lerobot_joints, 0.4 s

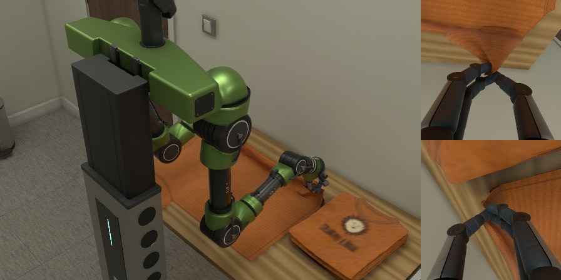R joints -1 -6 114 -11 -47 -162, 568 -232 869, 37 0 -93, -91 22 -36, 0, tips 0 -6 146, 12 2 147, -12 5 147. L joints -5 13 116 -44 -104 -97, 579 257 979, 40 1 -92, -1 100 0, 0, tips 0 3 146, 12 -7 147, -12 1 146. Torso joints 615. Base. Camera -701 -1036 2109, 55 60 -58, 74 -67 0
{"right_j1.pos": -0.6, "right_j2.pos": -5.5, "right_j3.pos": 113.7, "right_j4.pos": -11.3, "right_j5.pos": -47.3, "right_j6.pos": -162.3, "right_grip.pos": 0, "right_thumb_x.pos": 0.0, "right_thumb_y.pos": -6.1, "right_thumb_z.pos": 145.7, "right_index_x.pos": 11.5, "right_index_y.pos": 1.7, "right_index_z.pos": 146.6, "right_middle_x.pos": -11.5, "right_middle_y.pos": 5.5, "right_middle_z.pos": 147.0, "left_j1.pos": -5.0, "left_j2.pos": 12.6, "left_j3.pos": 116.3, "left_j4.pos": -43.8, "left_j5.pos": -104.4, "left_j6.pos": -96.6, "left_grip.pos": 0, "left_thumb_x.pos": 0.0, "left_thumb_y.pos": 2.8, "left_thumb_z.pos": 145.7, "left_index_x.pos": 11.5, "left_index_y.pos": -7.2, "left_index_z.pos": 147.2, "left_middle_x.pos": -11.5, "left_middle_y.pos": 1.1, "left_middle_z.pos": 145.9, "t1.pos": 615.3, "forward.pos": 0.0, "left.pos": 0.0, "turn_left.pos": 0.0}

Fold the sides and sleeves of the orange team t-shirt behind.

{"right_j1.pos": -0.5, "right_j2.pos": -6.4, "right_j3.pos": 114.4, "right_j4.pos": -11.3, "right_j5.pos": -46.7, "right_j6.pos": -162.2, "right_grip.pos": 0, "right_thumb_x.pos": 0.0, "right_thumb_y.pos": 23.0, "right_thumb_z.pos": 127.0, "right_index_x.pos": 11.5, "right_index_y.pos": -20.2, "right_index_z.pos": 133.5, "right_middle_x.pos": -11.5, "right_middle_y.pos": -17.9, "right_middle_z.pos": 134.5, "left_j1.pos": -4.8, "left_j2.pos": 11.1, "left_j3.pos": 117.9, "left_j4.pos": -43.7, "left_j5.pos": -104.0, "left_j6.pos": -96.4, "left_grip.pos": 0, "left_thumb_x.pos": 0.0, "left_thumb_y.pos": -25.6, "left_thumb_z.pos": 126.7, "left_index_x.pos": 11.5, "left_index_y.pos": 17.3, "left_index_z.pos": 134.1, "left_middle_x.pos": -11.5, "left_middle_y.pos": 20.9, "left_middle_z.pos": 134.0, "t1.pos": 615.3, "forward.pos": 0.1, "left.pos": 0.0, "turn_left.pos": 0.0}
